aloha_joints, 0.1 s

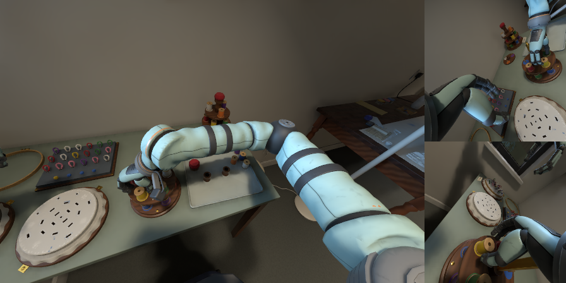R joints 89 38 -66 113 87 -74 49, 443 72 127, 0 0 -100, 38 92 0, 40, tips 12 12 105, 20 66 105, 5 65 105. L joints 75 108 -43 122 129 -67 23, 466 295 271, 0 -1 -100, -82 57 0, 39, tips 12 -13 104, 20 -65 105, 5 -65 105. Torso joints 149. Base. Head -20 31. Camera 211 -29 520, 64 -29 -71, -33 -94 9
[1.305, 1.890, -0.752, 2.131, 2.250, -1.169, 0.408, 0.48, 0.012, -0.013, 0.104, 0.020, -0.065, 0.105, 0.005, -0.065, 0.105, 1.553, 0.658, -1.151, 1.978, 1.511, -1.283, 0.857, 0.50, 0.012, 0.012, 0.105, 0.020, 0.066, 0.105, 0.005, 0.065, 0.105, 0.149, 0.000, 0.000, 0.000, -0.346, 0.546]

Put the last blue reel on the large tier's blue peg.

[1.306, 1.889, -0.752, 2.132, 2.248, -1.171, 0.412, 0.49, 0.013, -0.014, 0.104, 0.020, -0.066, 0.105, 0.005, -0.065, 0.105, 1.596, 0.750, -1.114, 2.054, 1.606, -1.309, 0.877, 0.50, 0.013, 0.012, 0.105, 0.020, 0.066, 0.105, 0.005, 0.065, 0.105, 0.149, 0.000, 0.000, 0.000, -0.345, 0.546]
